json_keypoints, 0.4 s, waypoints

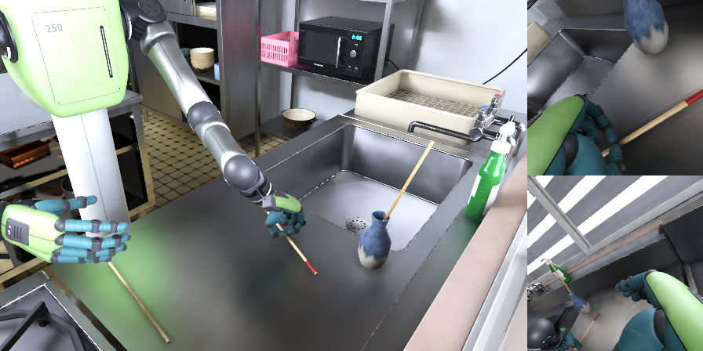R 599 -201 1044, 3 96 -29, 100 -3 1, 96, tips 15 -12 123, 21 106 124, 4 106 125, -13 107 122, -28 104 102. L 669 177 818, 5 -1 -100, -35 -94 0, 0, tips 18 -37 106, 19 -54 107, 6 -45 64, -10 -42 58, -21 -41 52. Camera 1131 -377 1418, -60 61 -51, 71 70 1
{"right": {"points": [595.6, -315.9, 1078.5, 541.1, -199.5, 1043.4, 657.0, -202.6, 1044.7], "thumb": [14.9, -12.0, 123.1], "index": [21.1, 105.6, 124.2], "middle": [3.9, 106.3, 125.3], "ring": [-12.6, 106.7, 121.6], "little": [-28.1, 104.4, 102.2]}, "left": {"points": [663.4, 179.2, 937.4, 665.3, 168.1, 817.5, 672.4, 186.8, 817.6], "thumb": [17.7, -37.2, 105.5], "index": [18.8, -54.5, 107.2], "middle": [6.5, -44.7, 64.5], "ring": [-9.9, -41.8, 57.9], "little": [-21.5, -41.1, 52.2]}}

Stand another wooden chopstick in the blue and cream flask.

{"left": {"points": [643.0, 215.3, 1055.9, 694.4, 186.3, 950.9, 701.3, 205.1, 951.0], "thumb": [17.8, -40.1, 104.3], "index": [19.0, -51.9, 105.8], "middle": [6.5, -44.8, 65.0], "ring": [-10.0, -42.1, 57.5], "little": [-21.1, -41.1, 52.1]}}
